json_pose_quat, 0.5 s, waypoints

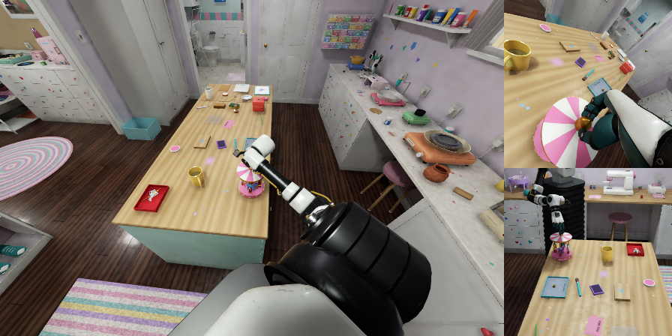R 480 -466 199, 0 1 -100, 89 -45 0, 19, tips 15 28 124, 24 63 125, 6 62 125, -10 40 59, -21 40 54. Base. Head -44 47. Camera 48 -58 803, 50 -47 -73, -69 -72 0
{"arm": {"position": [0.480, -0.466, 0.199], "rotation": [0.004, -0.851, -0.525, -0.002], "gripper": 0.019, "thumb": [0.015, 0.028, 0.124], "index": [0.024, 0.063, 0.125], "middle": [0.006, 0.062, 0.125], "ring": [-0.010, 0.040, 0.059], "little": [-0.021, 0.040, 0.054]}, "base": [0.000, 0.000, 0.000], "head": [-0.762, 0.813]}

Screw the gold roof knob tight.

{"arm": {"position": [0.479, -0.466, 0.200], "rotation": [0.000, -1.000, 0.014, 0.002], "gripper": 0.005, "thumb": [0.015, 0.045, 0.119], "index": [0.022, 0.053, 0.122], "middle": [0.006, 0.053, 0.121], "ring": [-0.010, 0.042, 0.056], "little": [-0.021, 0.042, 0.051]}}
